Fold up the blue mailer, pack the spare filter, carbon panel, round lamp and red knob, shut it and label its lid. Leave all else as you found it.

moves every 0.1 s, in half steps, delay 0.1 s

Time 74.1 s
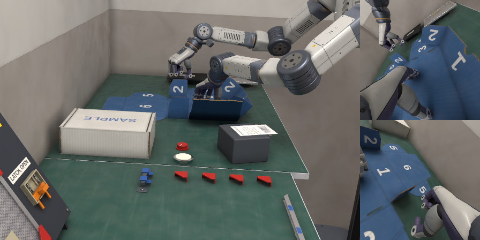C519 R508616707500600503410501456009t516519606i521542564m506544575r490540566l478539560e609574725 L534626647498600502534502406096t516508623i521394624m504394626r487393622l472396602e585568555

R568536580508490499500
R568536580508490499500
R568534580506490499500 Lt501500500
R566534576506490497500
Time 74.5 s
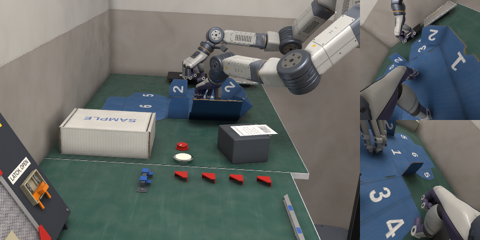C519 R523623723499600509414504449009t516519606i521542564m506544575r490540566l478539560e624574736 L534626647499600501534502406096t515508623i521394624m504394625r487393622l472396602e585568555

R543524551504494498500
Lm500498501
Lm500497501
hold
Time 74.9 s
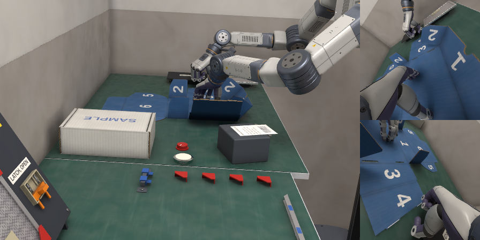C519 R529626730500599510415505447009t516519606i521542564m506544575r490540566l478539560e629573740 L534626647499600502534502406096t516508623i521394624m504394625r487393622l472396602e585568555

hold
hold
hold
hold
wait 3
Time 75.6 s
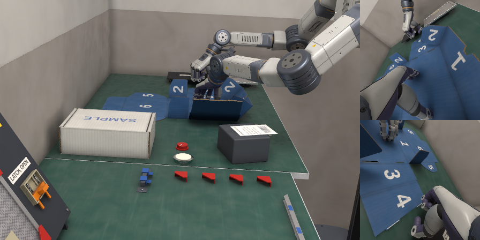C519 R529626730500599510415505447009t516519606i521542564m506544575r490540566l478539560e628573739 L534626647499600501534502406096t516508623i521394624m504394625r487393622l472396602e585568555

Lm499497500
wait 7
R497524494504498500500
R497544488508498499500
R496540484
R496518484
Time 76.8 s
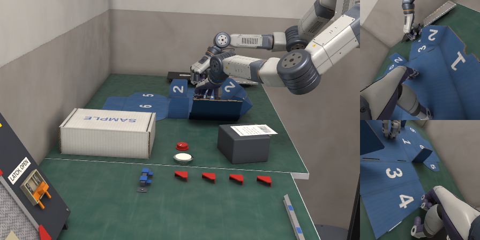C519 R528631728500599514416507447009t516519606i521542564m506544575r490540566l478539560e628574737 L534626647499600501534502406096t516508623i521394624m504394625r487393622l472396602e585568555

R498506486
R499506488498500500500
R499504492484500500500 Lm500497501
R498502496470500500500
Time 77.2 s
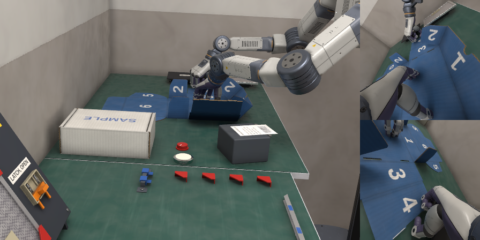C519 R528631725500599513416506447009t515518606i521542564m506544575r490540566l478539560e628575737 L534626647499600501534502406096t516508623i521394624m504394625r487393622l472396602e585568555

R498498496462500499500
R498496496460500499500
R498494496460500499500
R496490499460500499500 Lm499496500
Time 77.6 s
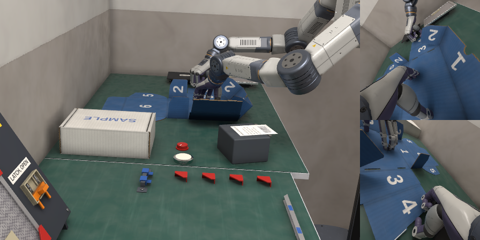C519 R528630724500599487416493447009t514518607i521542564m506544575r490540566l478539560e626575736 L534626647498600502534502406096t516508623i521394624m504394626r487393622l472396602e585568555

R496486499464500499500
R496482497472500499500
R498478496482500500500
R497476494490502499500
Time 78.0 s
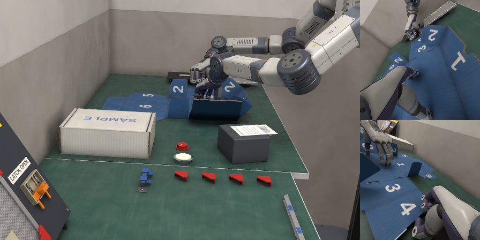C519 R528627724500594466416481449010t514518607i521542564m506544575r490540566l478539560e624575735 L534626647498600502534502406096t516508623i521394624m504394625r487393622l472396602e585568555

R497470490498502498500
R498464486502500500500
R498458480506500499500
R497456476508500499500
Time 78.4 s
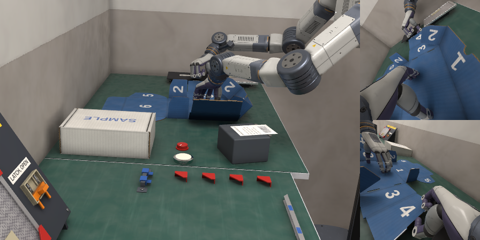C519 R528620722500594465416481449009t514518606i521542564m506544575r490540566l478539560e626574737 L534626647498600502534502406096t516508623i521394624m504394625r487393622l472396602e585568555

R498454468506500499500 Lm500495500
R497452462506500499500
R498456454506500499500
R498460450508502499500
